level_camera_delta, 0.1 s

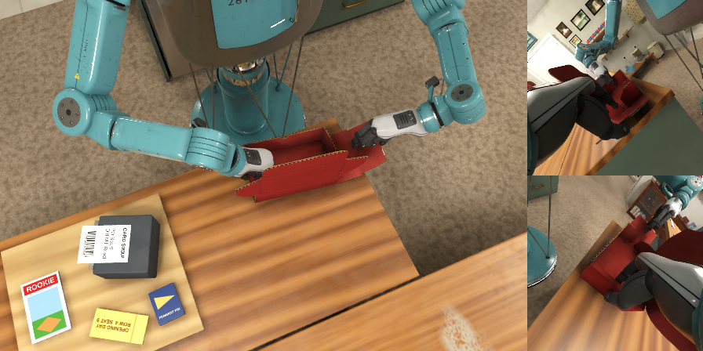R -32 899 353, -13 99 -4, 96 13 24, 0, tips 16 35 124, 17 54 123, 7 45 62. L 226 874 419, -36 93 -9, 90 38 20, 23, tips 15 -20 125, 15 -72 125, 6 -44 74. Base. Camera 930, -1 93 37, 100 1 0

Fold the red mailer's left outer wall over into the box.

R500507500500500500500t501514496i501494498m500500501 L488479497500500500497t500496500i499500500m500500500 B500500500
